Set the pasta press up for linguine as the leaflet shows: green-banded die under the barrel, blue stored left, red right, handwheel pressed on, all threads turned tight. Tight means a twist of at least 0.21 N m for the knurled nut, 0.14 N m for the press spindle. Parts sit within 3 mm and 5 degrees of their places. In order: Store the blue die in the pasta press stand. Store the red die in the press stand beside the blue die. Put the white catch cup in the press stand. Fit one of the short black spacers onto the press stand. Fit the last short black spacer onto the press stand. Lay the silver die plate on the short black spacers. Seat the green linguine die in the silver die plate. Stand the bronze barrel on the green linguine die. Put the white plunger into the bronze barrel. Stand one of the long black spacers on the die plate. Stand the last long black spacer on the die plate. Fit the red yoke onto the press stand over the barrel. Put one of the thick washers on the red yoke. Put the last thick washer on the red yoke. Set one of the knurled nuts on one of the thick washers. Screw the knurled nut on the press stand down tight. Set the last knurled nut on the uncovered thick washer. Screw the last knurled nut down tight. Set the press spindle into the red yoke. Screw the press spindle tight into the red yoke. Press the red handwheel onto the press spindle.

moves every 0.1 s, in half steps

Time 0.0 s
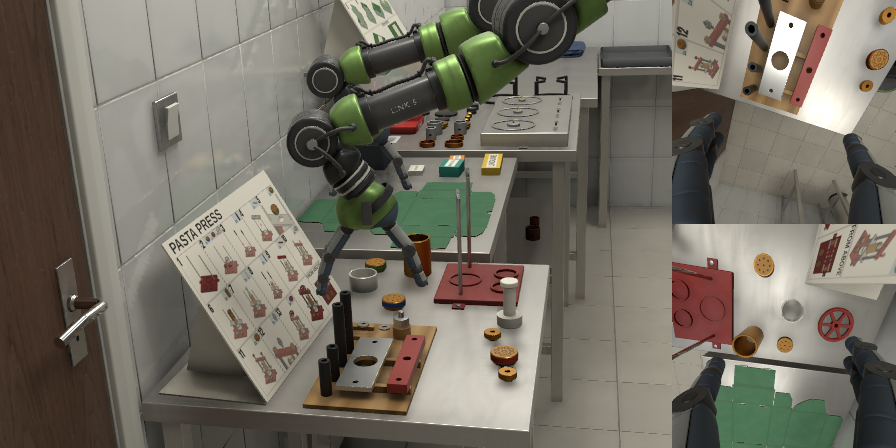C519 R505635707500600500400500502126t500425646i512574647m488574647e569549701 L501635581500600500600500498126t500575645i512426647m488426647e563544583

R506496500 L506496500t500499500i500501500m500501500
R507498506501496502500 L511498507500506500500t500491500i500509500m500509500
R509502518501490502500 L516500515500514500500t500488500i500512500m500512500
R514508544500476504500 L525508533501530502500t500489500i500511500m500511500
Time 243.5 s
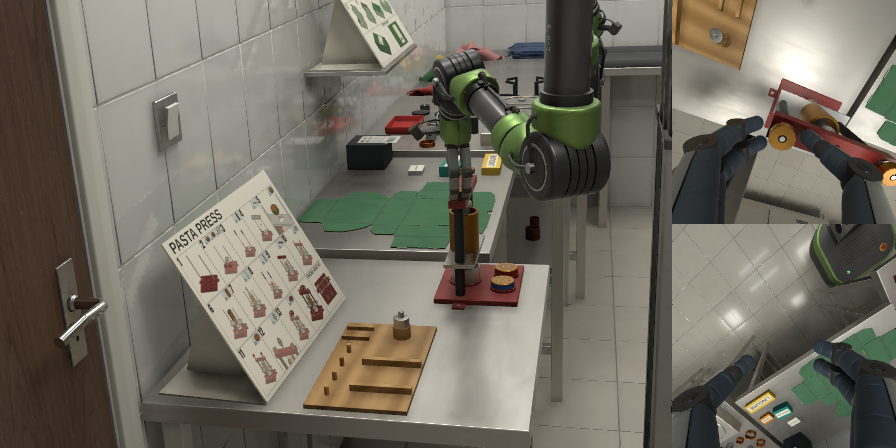C519 R635604794500600500428500430063t500459645i512540647m488540647e606591708 L545630676500600500493500600037t500527646i512471647m488474646e572594578

hold
hold
L501498497500500500500
hold
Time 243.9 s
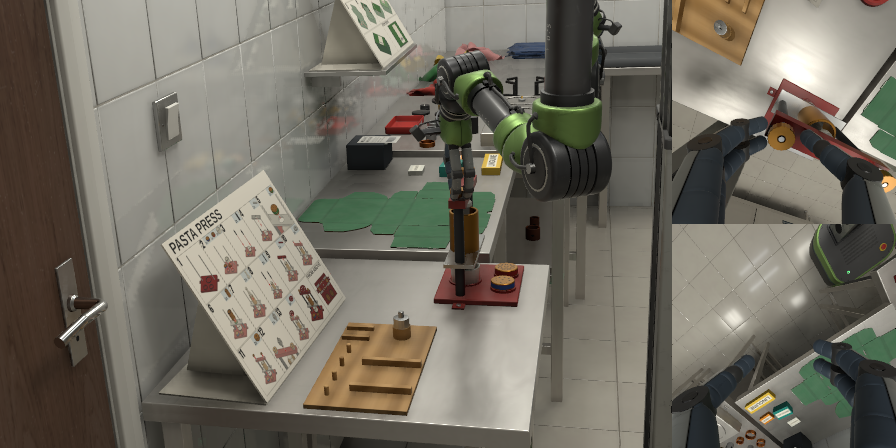C519 R634604794500600500428500430063t500459645i512540647m488540647e606591708 L545630676500600501487499599035t500526646i512474647m488474646e572594578

hold
Lt500496500i500504500m500504500
Lt500495500i500505500m500505500
Lt500495500i500505500
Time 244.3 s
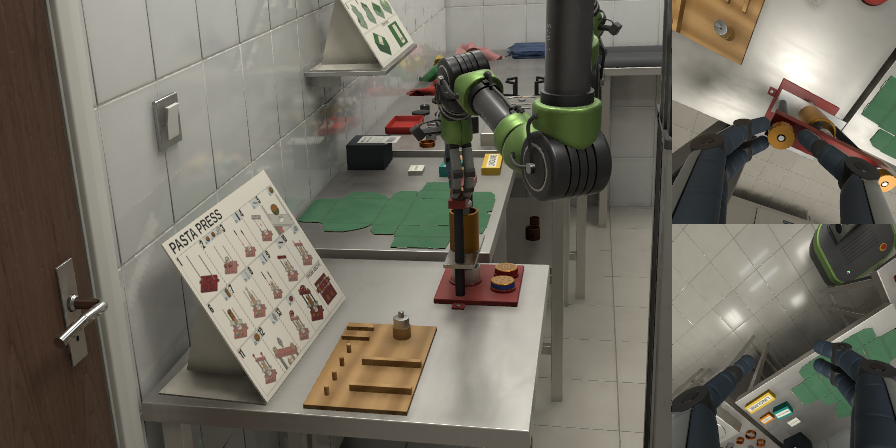C519 R635604794500600500428500430063t500459645i512540647m488540647e606591708 L545630676500600500487500599028t500523646i512477647m488478646e572594578

Lt500495500i500505500m500505500
Lt500495500i500505500m500500501
Lt500495500i500505500m500499500
Lt500492497i500506498m500507498
Lt500476488i500519492m500521492
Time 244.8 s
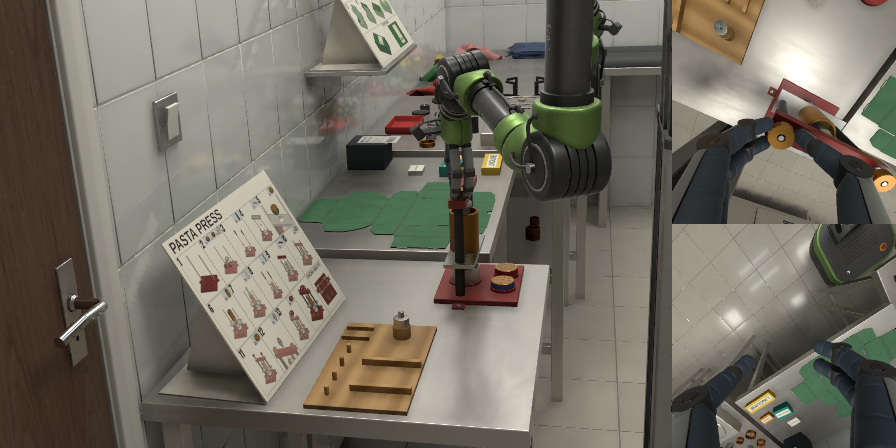C519 R635604794500600500428500430063t500459645i512540647m488540647e606591708 L545630676500600500487500599022t500519646i512481647m488479647e572594578

Lt500469482i500526488m500528488
hold
Li500525489
Lt500469482i500527488m500529487
L500498496500502500500t500467480i500529486m500531486
L501498497500514500500t500463476i500532484m500534483
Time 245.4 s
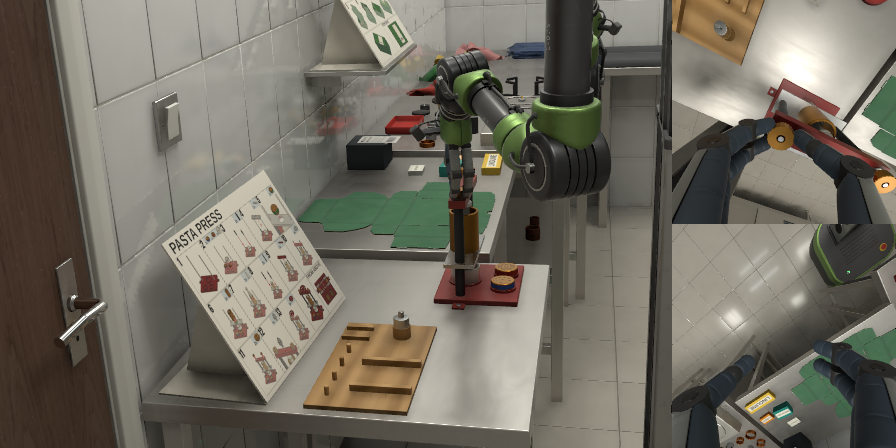C519 R634604794500600500428500430063t500459645i512540647m488540647e606591708 L545630676500600500488500599019t500517644i512482646m488480646e572594578

L503498497500530500500t500461473i500534482m500536481
L503498497500554500500
L502498495500570500500t500461474
L500498496502570499500m500535482
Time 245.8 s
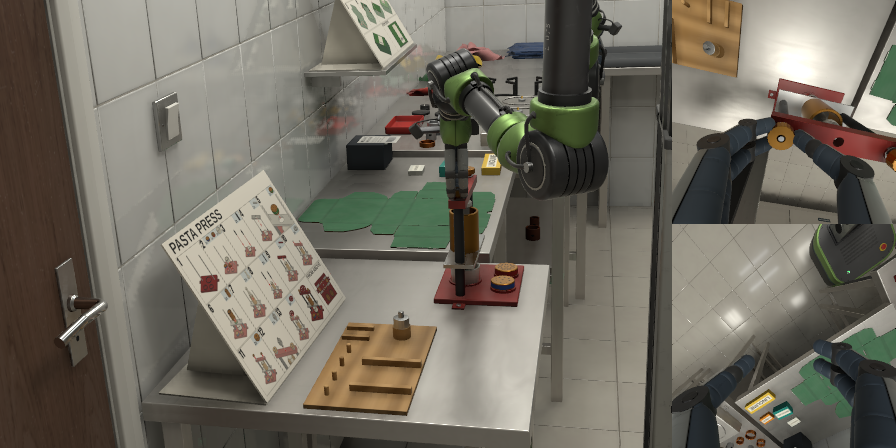C519 R635604794500600500428500430063t500459645i512540647m488540647e606591708 L545630676500600499518501598018t500517644i512482646m488482646e572594580

L500498496503558501500
L500498496502538499500
hold
hold
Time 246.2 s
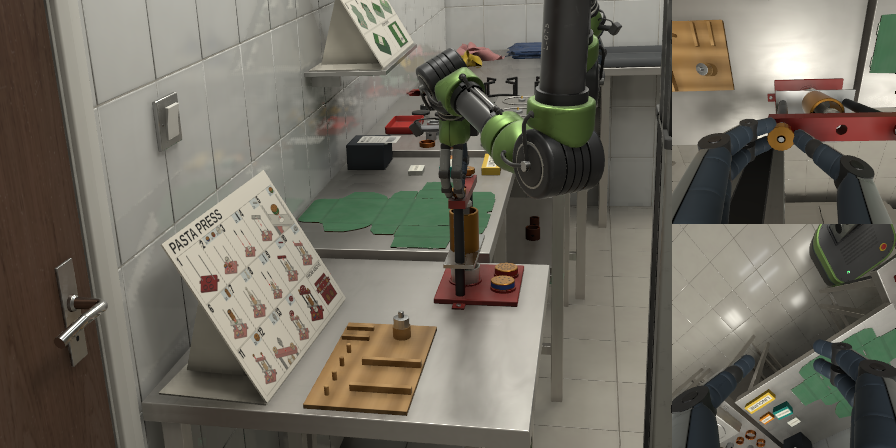C519 R634604794500600500428500430063t500459645i512540647m488540647e606591708 L545630676500600500537500593018t500517644i512483646m488481646e571594582

hold
hold
R489500489t500505500i500495500m500495500 Lt500478490i500518493m500519493
R475504479500498500500 L500496496t500501500i500501500m500501500
R448508460500496500500t500505500i500495500m500495500 L500484496t500501500i500499500m500499500
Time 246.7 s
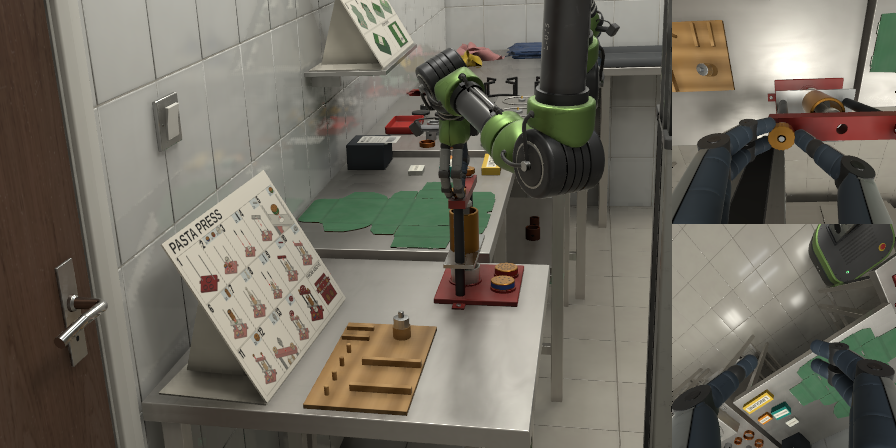C519 R632605792500600500429500430056t500463645i512536647m488536647e605591707 L545630676500600500537500593021t500519645i512482647m488480647e571594582

R425512443498492501500t500505499i500496499m500496499 L500470496t500502500i500498500m500497500
R402516426497490503500t500515497i500489498m500489498 L500456496t500502499i500497499m500497499
R387520416495490504500t500501500i500499500m500499500 L496452491499504503500t500505500i500493500m500495500
R380522408496490506500t500497501 L479462467493510505500
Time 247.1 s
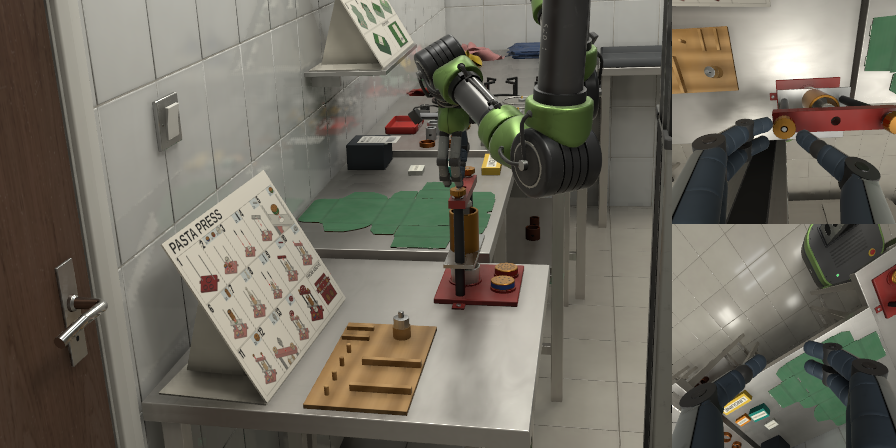C519 R615608780499600498432498426042t500471644i512530646m488530646e601593695 L544623675500600500539501592029t500523644i512478646m488476646e570594583

R377522405494488507500 L459476441488518507500t500505501
R378520403494488507500 L435494411482526509500
R377518401492486507500 L420510389477532513500
R379518400490486508500i500501500m500501500 L411524377476534515500
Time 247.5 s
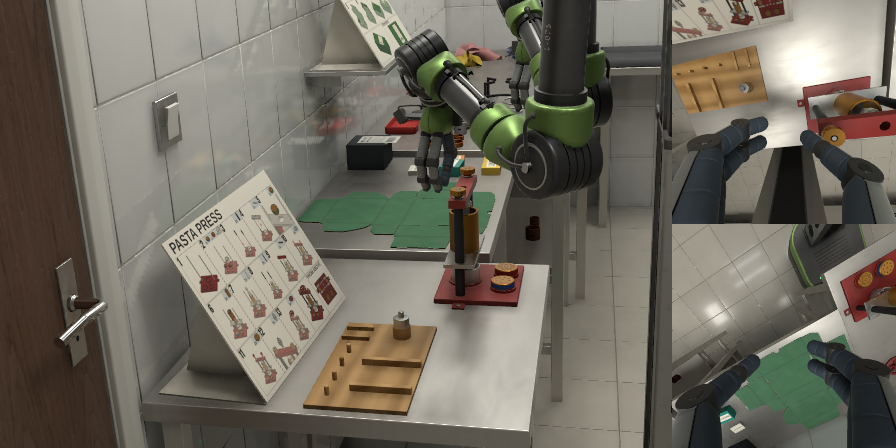C519 R594612764496600495438493422051t500465646i512533646m488533647e602594679 L533623660493599490552512584035t500526645i512475646m488474647e570594582

R379520400490486508500 L409532372475536518500
R383522399490486508500 L409540372475538518500
R384524396492484507500 L409542372475538520500t500501500
R387524393492482507500 L413546370476538522500
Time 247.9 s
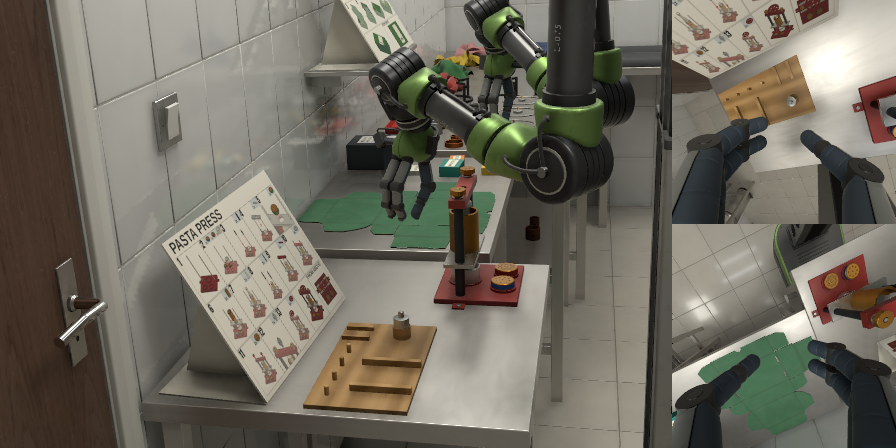C519 R574616747494599489446488417052t500465646i512534646m488534647e608593671 L517629639479596480567529569036t500527645i512474646m488474647e573594577

R390526390493480505500 L414546368479538523500
R393528386495480504500 L419546364481542522500
R397532385497478503500 L424542360483544523500
R400536382497478503500 L431538355485548523500
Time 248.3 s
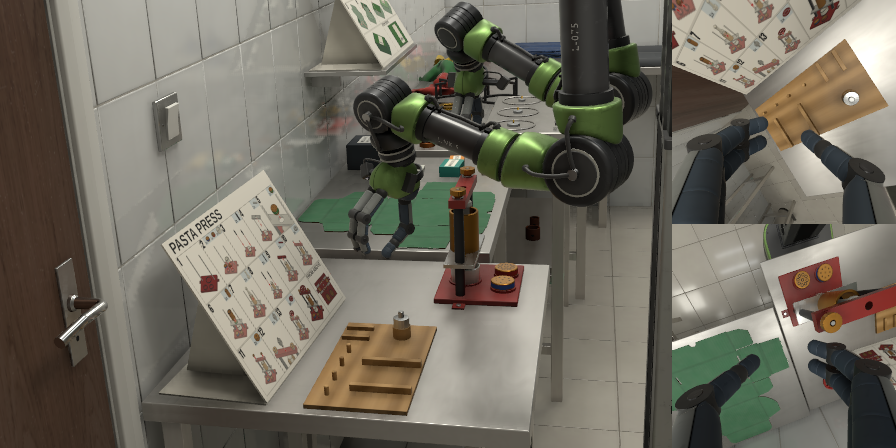C519 R556620728494599487456486411052t500465646i512534646m488534647e617591672 L502636616462590478576544547036t500527645i512474646m488474647e579593573

R405540378497476503500 L437534350489552521500
R411546376499476503500 L448528344492558518500
R416550373500474500500 L458522338493562515500
R420556372502474499500 L473514333495566510500
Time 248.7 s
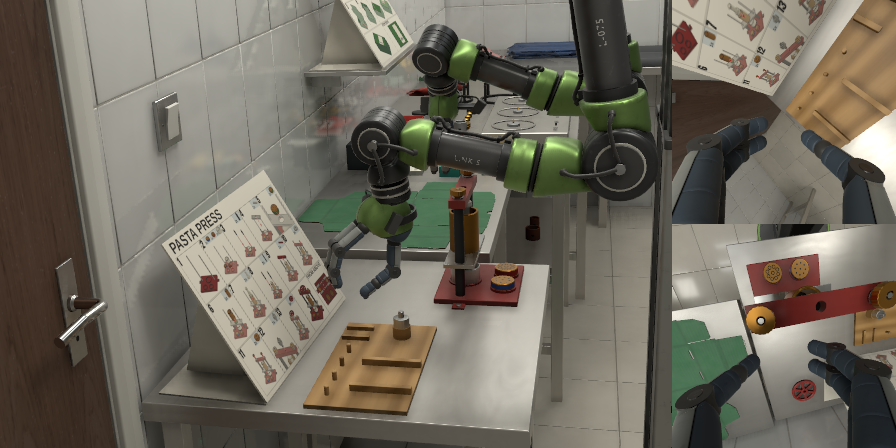C519 R541628707496599487469486406052t500465646i512534646m488534647e620592680 L493641590448585490583553519036t500527645i512474646m488474647e590592573

R426560372502474499500 L490506331496570506500
R432564370503474501500 L507498331496574501500
R437568368503474501500 L522490331496578495500
R441570366504476500500 L536482335495576491500
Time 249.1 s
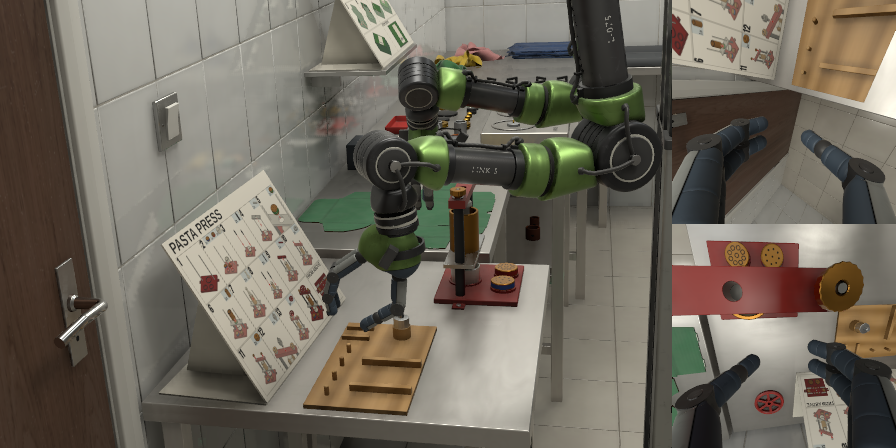C519 R530639685498599489484489402052t500465646i512534646m488534647e613593686 L494640562448585513583553482036t500527645i512474646m488474647e591592583

R445570365504476500500 L548474337493572488500
R450568361506478500500 L555468340491564486500
R454566359506478500500 L561464345488558485500
R455566359506480500500 L568460351485552484500
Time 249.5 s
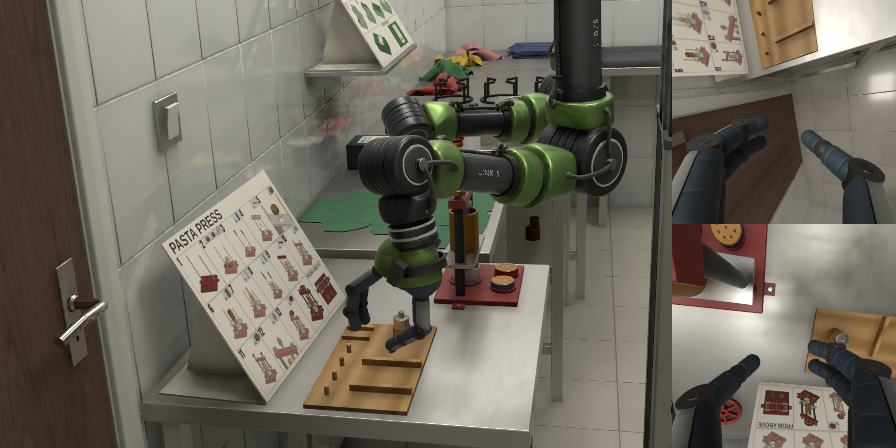C519 R521651662500600494497494400052t500465646i512534646m488534647e601594685 L503635536462589527573546450036t500527645i512474646m488474647e579593583

R460564359507480502500 L574454355485546484500
R463558368507482502500 L580450359483536483500
R471550383507484502500 L585446363483530483500
R480538412504490500500 L590442370481522484500
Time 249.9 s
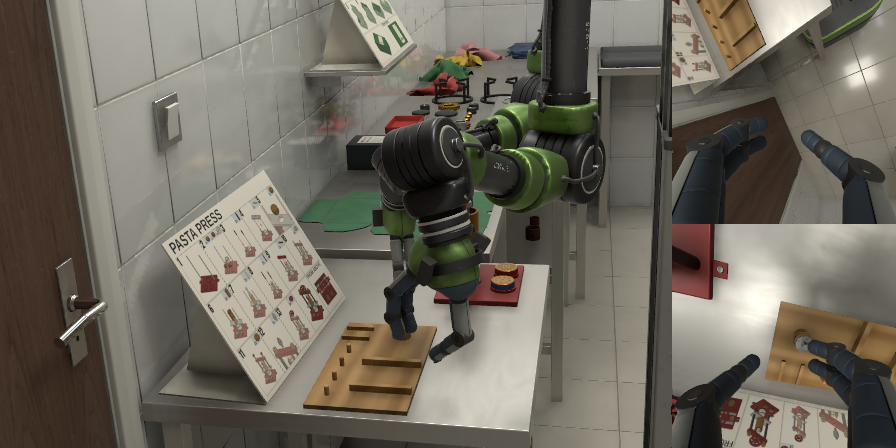C519 R515661641500600499507499400052t500465646i512534646m488534647e587592675 L516627513476594526564535432036t500527645i512474646m488474647e570594576

R488526438503494501500 L592438376481518484500
R494512468 L593436378479516484500
R500504487500498500500 L593434378479516484500
L590434376477516483500
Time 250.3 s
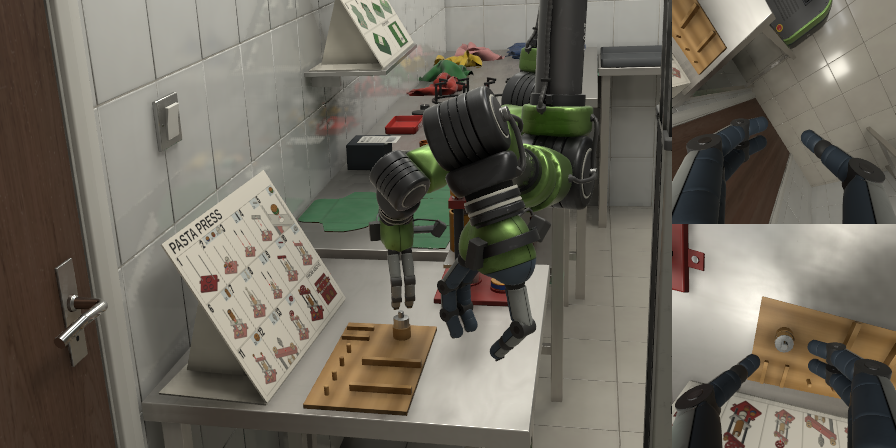C519 R514664635500600500509500400052t500465646i512534646m488534647e582591670 L531617492486597518560522423036t500527645i512474646m488474647e566593567

L586434376476518481500
L577438381474518482500
L566444392475520486500
L549458415481516488500
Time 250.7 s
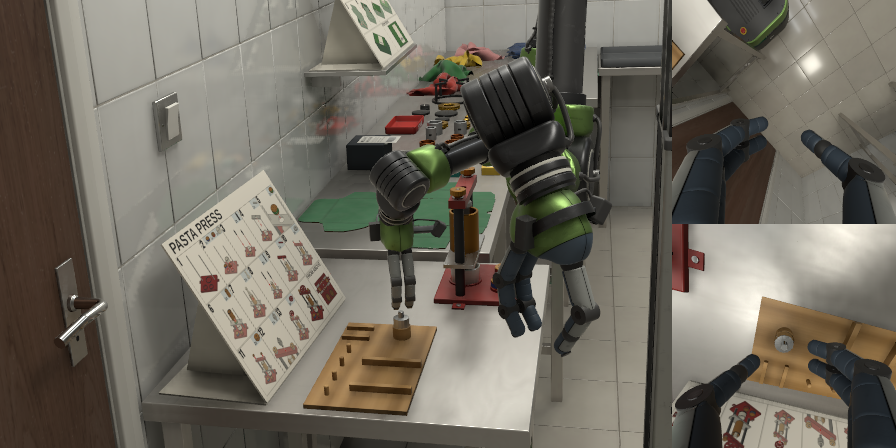C519 R514664635500600500509500400052t500465646i512534646m488534647e582591670 L544607472497600506552506415036t500527645i512474646m488474647e564591557

L534470442484512491500
L518482470
hold
hold
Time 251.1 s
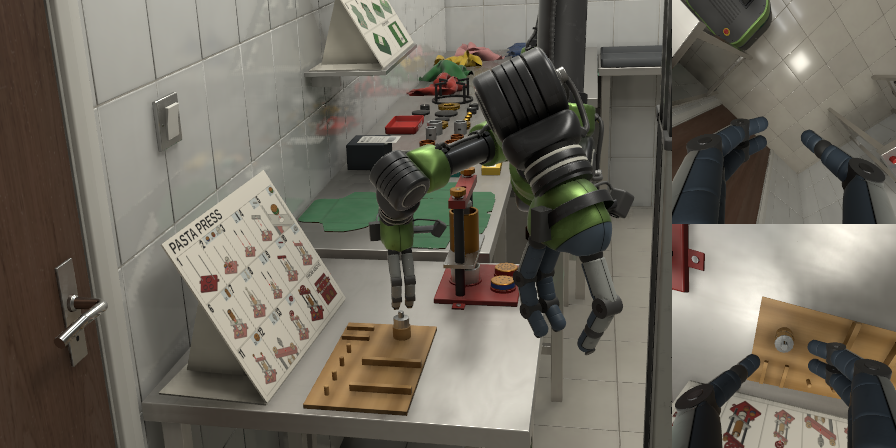C519 R514664635500600500509500400052t500465646i512534646m488534647e582591670 L547604466500600500549500413036t500527645i512474646m488474647e563590553

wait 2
L503500501
hold
R503500503 L504500505
hold
L504498505
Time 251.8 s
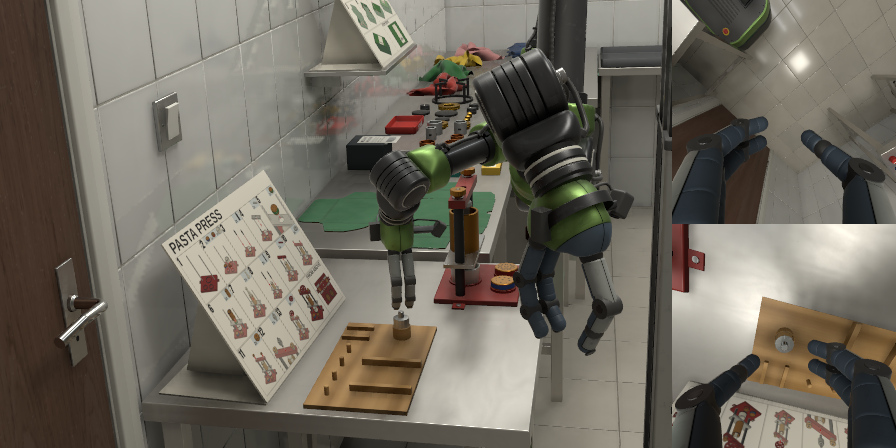C519 R514664635500600500509500400052t500465646i512534646m488534647e582591670 L547605467500600500549500413036t500527645i512474646m488474647e564590554

hold
hold
hold
R503512503t500505500i500495500m500495500
R503528503
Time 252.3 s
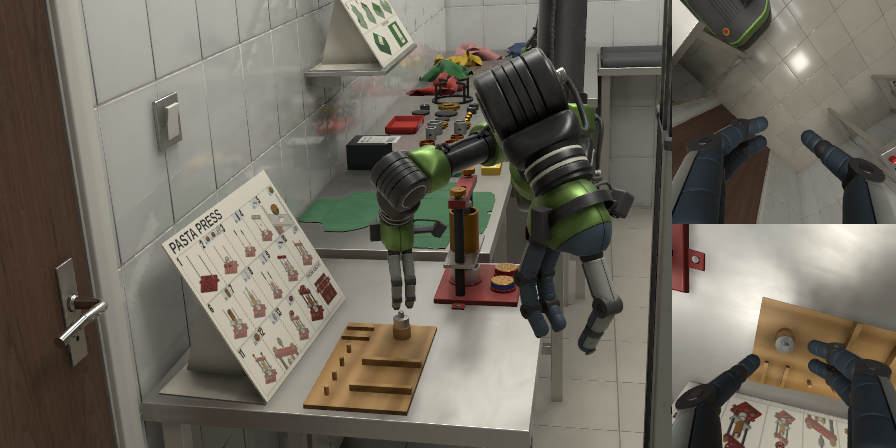C519 R514664635500600500509500400051t500466646i512533646m488533647e582591670 L547605467500600500549500413036t500527645i512474646m488474647e564590554

R503544503t500505500m500495500
R503552503t500505500i500495500m500495500
R501550502t500505500i500495500m500495500
R501542502t500505500i500495500m500495500
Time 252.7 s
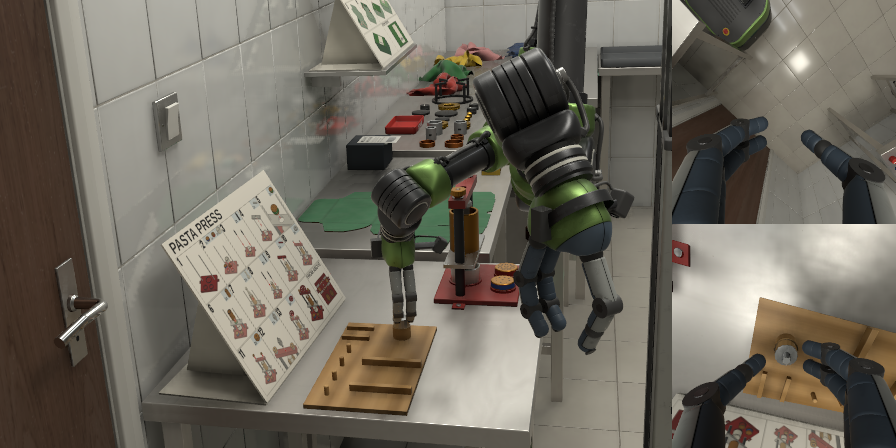C519 R514672635500600500509500400038t500472646i512527647m488527647e580590669 L547605467500600500549500413036t500527645i512474646m488474647e564590554

R501526502t500505500i500495500m500495500
Rt500505500i500495500m500495500
Rt500505500i500495500m500495500
R503500501t500505500i500495500m500495500
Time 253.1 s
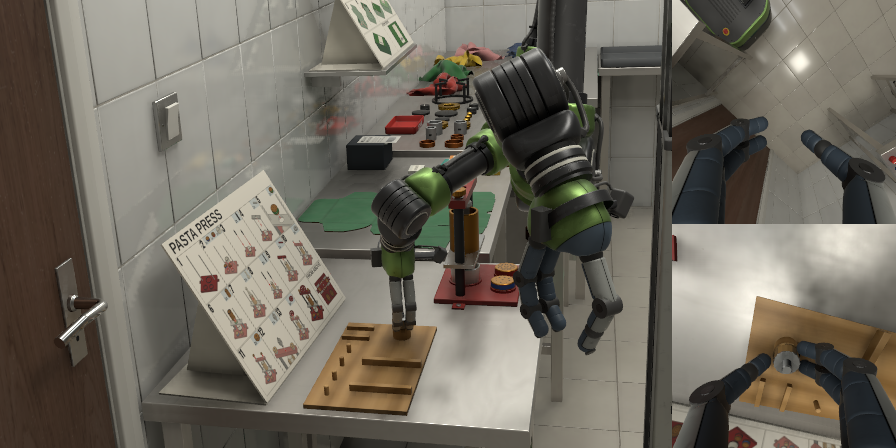C519 R514676635500600500509500400026t500478646i512522646m488522647e579590668 L547605467500600500549500413036t500527645i512474646m488474647e564590554

Rt500505500i500495500m500495500
Rt500505500i500495500m500495500
Rt500503499i500498499m500498499
Rt500509496i500494497m500493497
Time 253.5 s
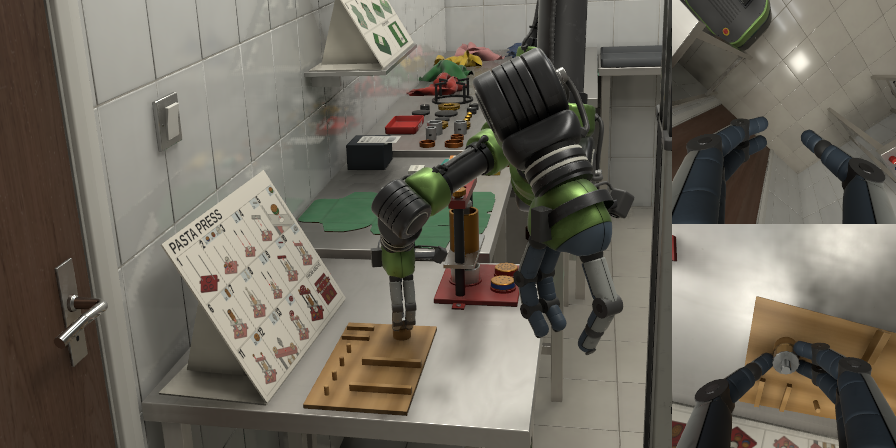C519 R514676635500600500509500400021t500481646i512519647m488519647e579590668 L547605467500600500549500413036t500527645i512474646m488474647e564590554

R503492501t500515494i500490496m500489496
R503478501t500516493i500488496m500488496
R503462501i500488496m500487496
R503448503i500487496
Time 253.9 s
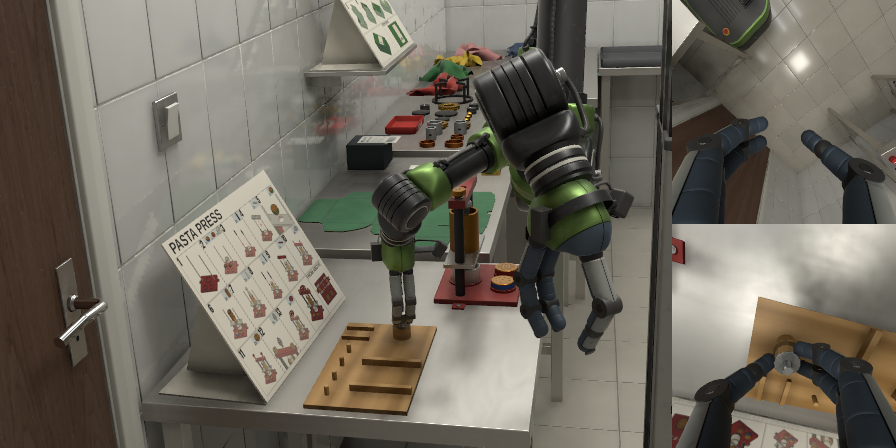C519 R514672635500600500509500400018t500483644i512519646m488519647e580590669 L547605467500600500549500413036t500527645i512474646m488474647e564590554

R507436519498492501500
R512428544496478500500m500487495
R522420575493464498500
R528412598490454497500
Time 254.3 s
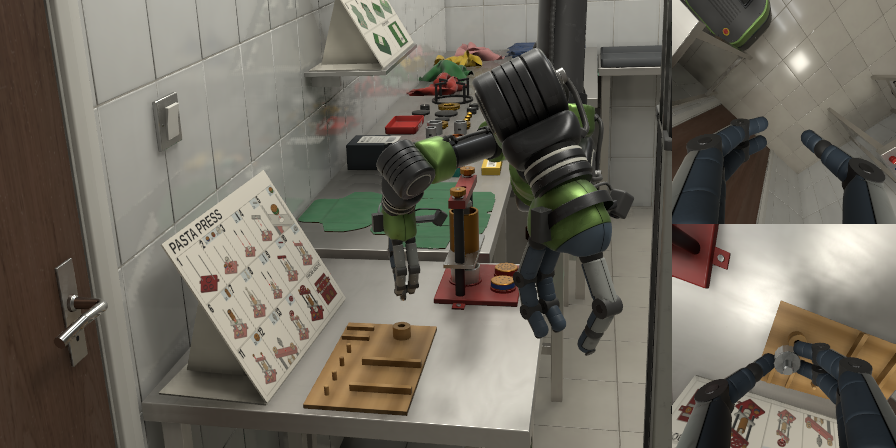C519 R516660643501600497522497403018t500483644i512519646m488518646e588592675 L547605467500600500549500413036t500527645i512474646m488474647e564590554

R531402610490446497500
R530398615493444498500
R533396616496442500500
R537398614498442501500
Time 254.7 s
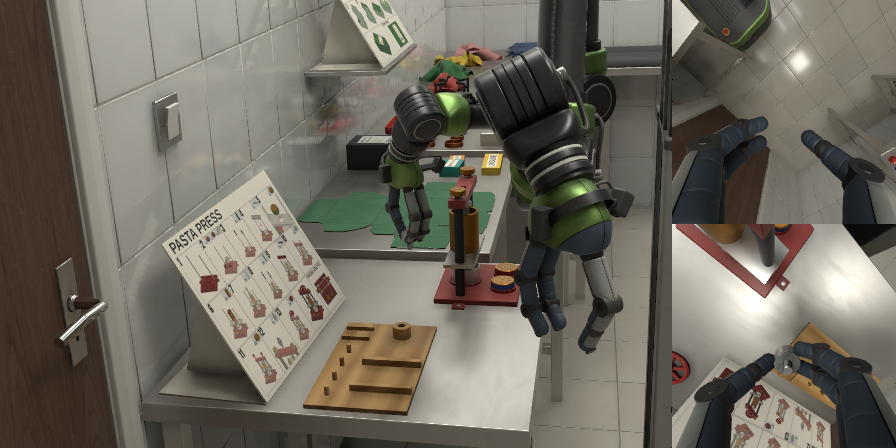C519 R521643662504600493552492415018t500483644i512519646m488518646e604594686 L547605467500600500549500413036t500527645i512474646m488474647e564590554

R547404613500442500500
R557410611502444499500
R569422604503448501500
R580438594503452503500
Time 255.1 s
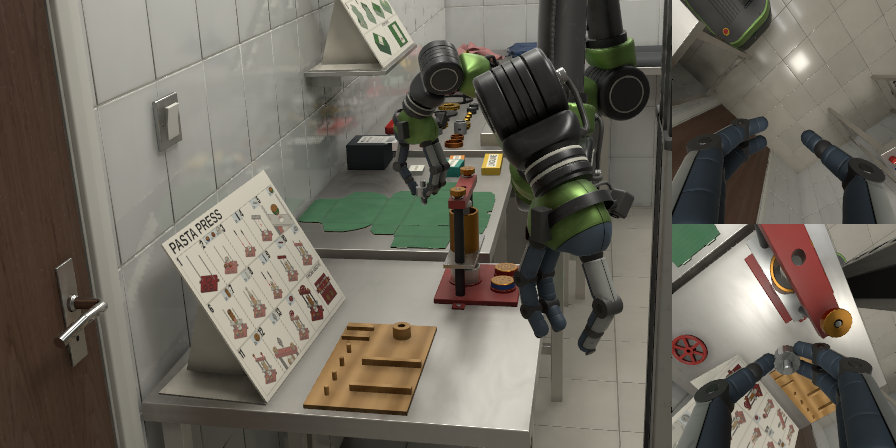C519 R530628681506600494577492436018t500483644i512519646m488518646e620592689 L547605467500600500549500413036t500527645i512474646m488474647e564590553

R589460578507456506500
R597478564508462510500
R589492548508468510500
R570498532505478509500
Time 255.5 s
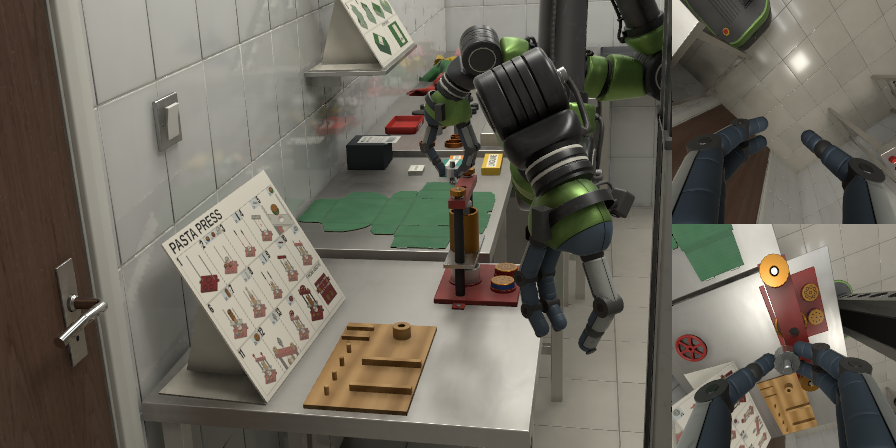C519 R545625691502600499589498454018t500483644i512519646m488518646e643584686 L547605467500600500549500413036t500527645i512474646m488474647e564590553

R545502517502486506500
R522502509501494504500
hold
Rt500513495
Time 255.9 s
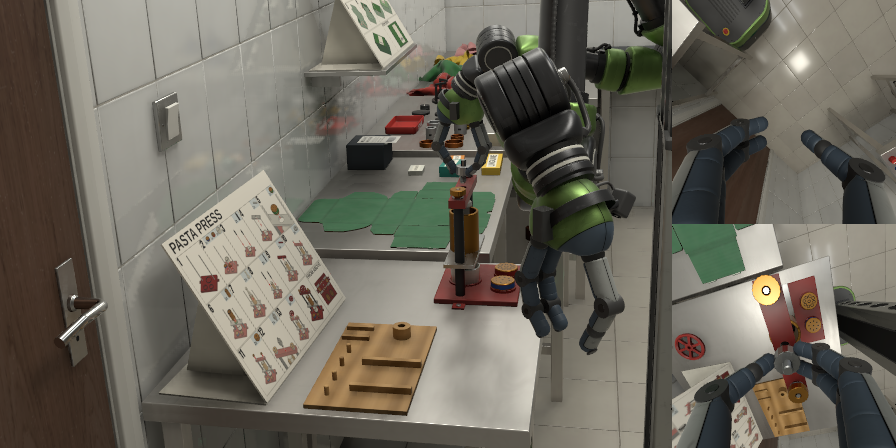C519 R549625693500600500591500458018t500483644i512519646m488518646e651579684 L547605467500600500549500413036t500527645i512474646m488474647e564590553

hold
hold
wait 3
R501502502
hold
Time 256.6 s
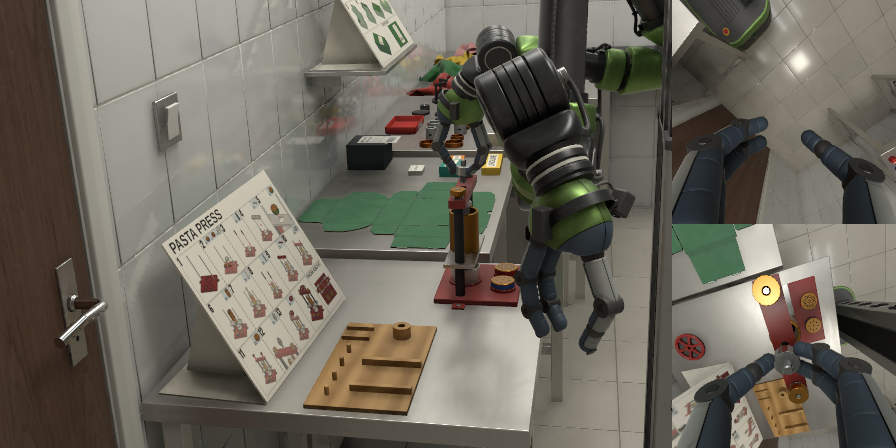C519 R549625693500600500591500458018t500483645i512519646m488518646e651579684 L547605467500600500549500413036t500527645i512474646m488474647e564590554

hold
hold
R501502504
R501504504
R503508503
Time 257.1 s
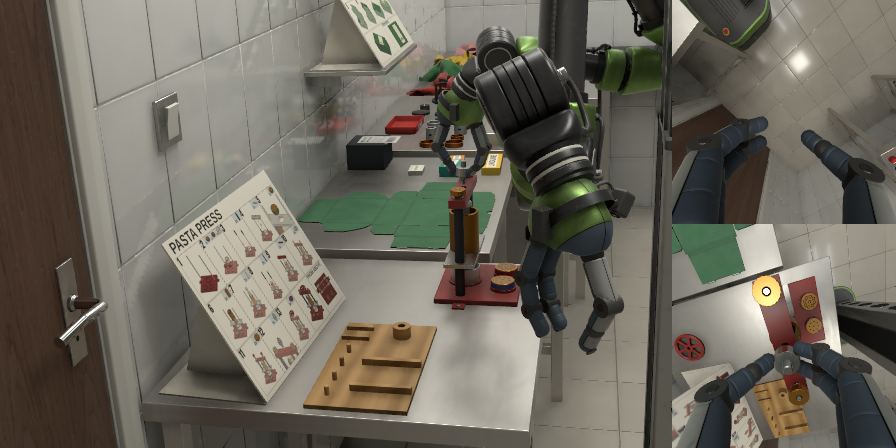C519 R549625693500600500591500458018t500483645i512519646m488518646e651579683 L547605467500600500549500413036t500527645i512474646m488474647e564590554

R503512503
R501514502
R501514502
R501510502
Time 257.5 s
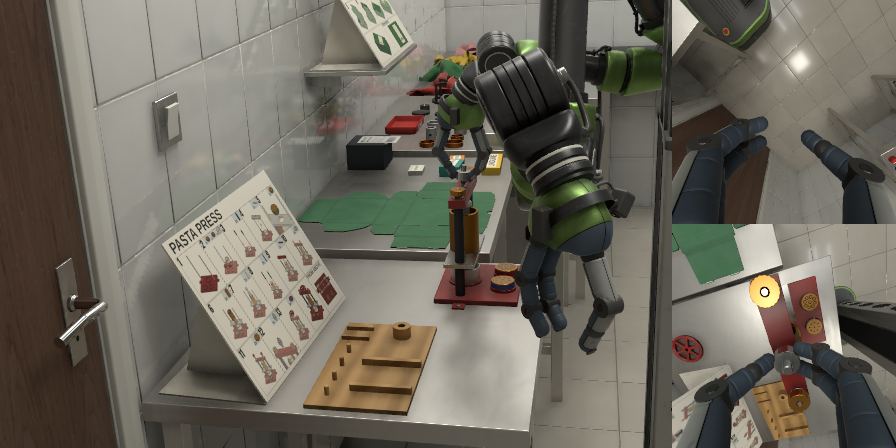C519 R549628693500600500591500458018t500483645i512519646m488518646e651579683 L547605467500600500549500413036t500527645i512474646m488474647e564590553

hold
hold
hold
R506500500t500511496i500492497m500491497
R512502498t500504499i500497499m500497499
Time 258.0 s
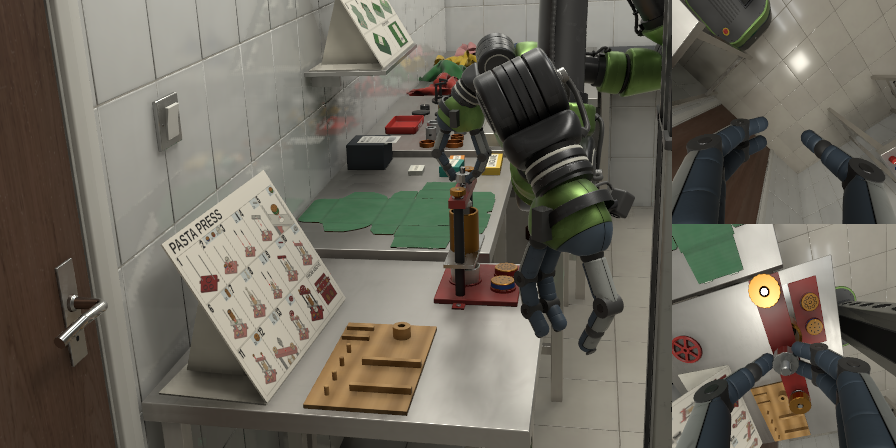C519 R549628693500600500591500458018t500481645i512516646m488518646e651579683 L547605467500600500549500413036t500527645i512474646m488474647e564590553

R521502492t500499500i500501500m500501500
R529502487499500498500t500499499i500503500m500503500
R535504485t500499499i500505500m500505500
R535506485t500501499i500506501m500506501
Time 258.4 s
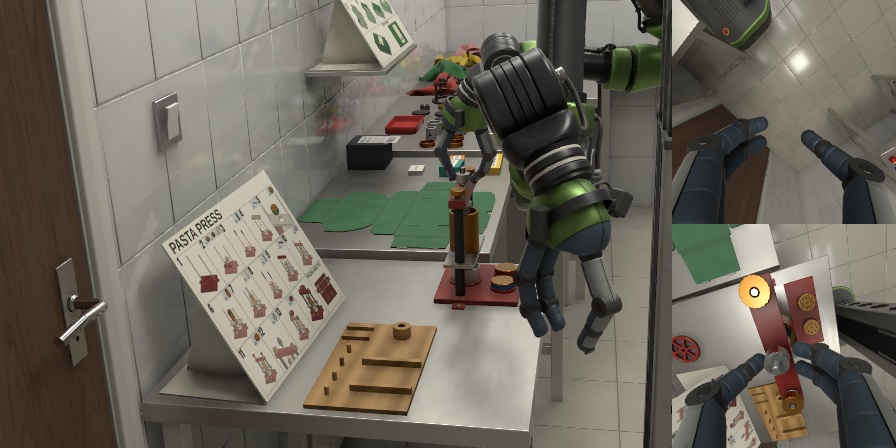C519 R552628692500600500591501458031t500470646i512518646m488519646e655577686 L547605467500600500549500413036t500527645i512474646m488474647e564590554

R528506489t500497499i500513501m500513501
Rt500492499i500520501m500520501
Rt500484498i500526500m500526500
Rt500481498i500524500m500523500
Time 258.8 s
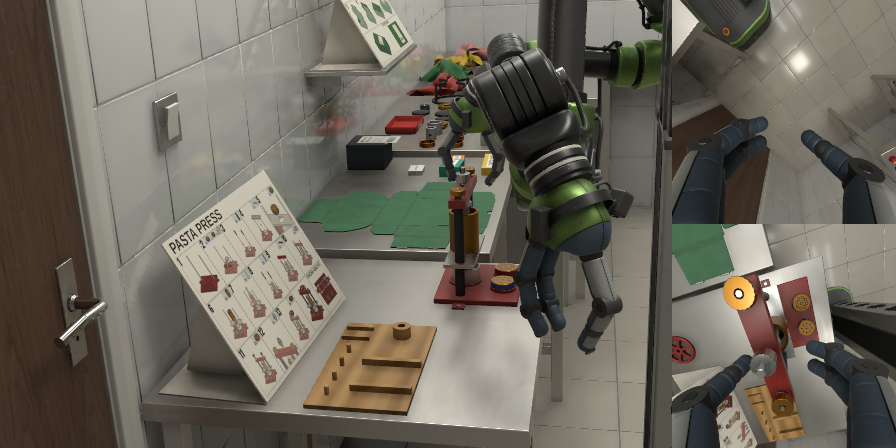C519 R555629690500600500591500458064t500455646i512536647m488537647e657575688 L547605467500600500549500413036t500527645i512474646m488474647e564590554

Rt500482498i500517500
Rt500493500
R502500499t500502501
R511500494
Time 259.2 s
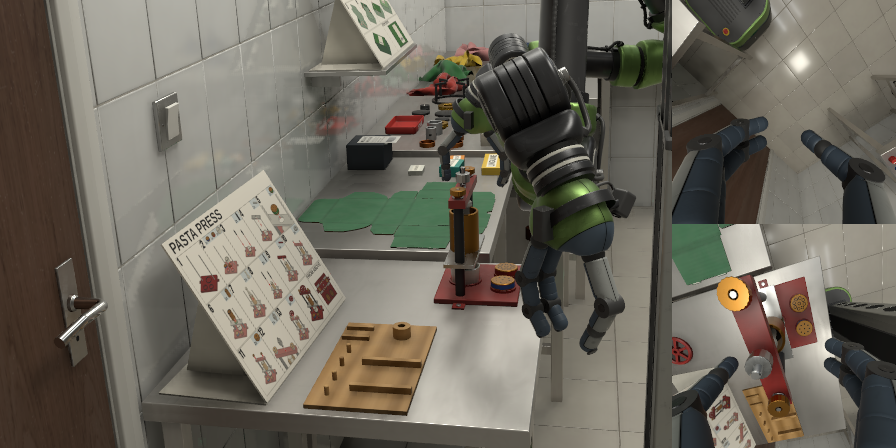C519 R556629690500600500591500458093t500442645i512553647m488552647e657575688 L548605467500600500549500413036t500527645i512474646m488474647e564590553

R521500492t500504501m500501500
R528500500
R531500510
R537500514500500500500t500503500
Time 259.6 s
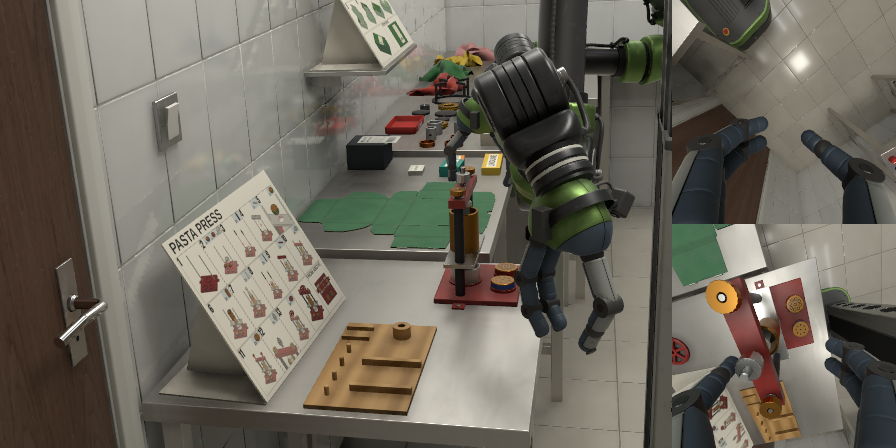C519 R559629690500600500591500458094t500441645i512553647m488552647e661572690 L547605467500600500549500413036t500527645i512474646m488474647e564590553

R544500509
R548502492t500508501
R545502472t500512502
R525502454t500515502
